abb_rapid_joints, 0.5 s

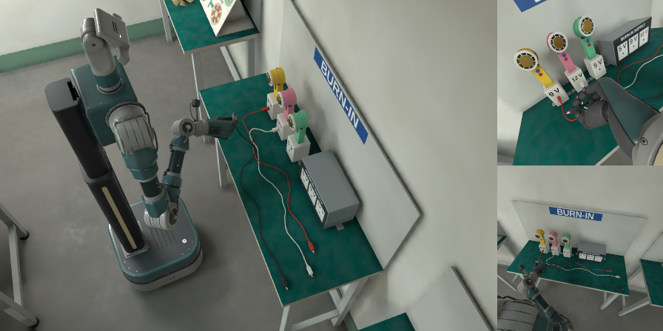R joints -3 22 -45 131 -40 -71 125, 445 -14 913, 69 53 -50, 62 -78 2, 0, tips 10 38 123, 23 56 125, 6 45 62, -10 43 56, -22 41 51. Torso joints 712. Base. Camera 21 -1095 2396, 22 49 -84, 91 -42 0
MoveAbsJ [-3.2,22.1,-45.3,131.3,-40.3,-71.1,124.6], vmax, fine, tool0;
g_MoveTo 0.0;
Set_thumb [9.8,37.9,122.6];
Set_index [23.4,55.8,124.7];
Set_middle [6.2,44.9,62.4];
Set_ring [-10.0,42.8,55.8];
Set_little [-21.6,41.3,51.0];
Set_torso [711.6];
Set_base [0.0,0.0,0.0];

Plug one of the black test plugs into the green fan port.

MoveAbsJ [-3.6,17.2,-34.2,130.2,-38.1,-80.5,131.9], vmax, fine, tool0;
Set_thumb [17.2,55.7,115.4];
Set_index [19.8,38.0,116.1];
Set_middle [6.2,44.9,62.3];
Set_ring [-10.1,43.2,55.6];
Set_little [-21.2,41.3,51.0];
Set_base [0.1,0.0,0.0];
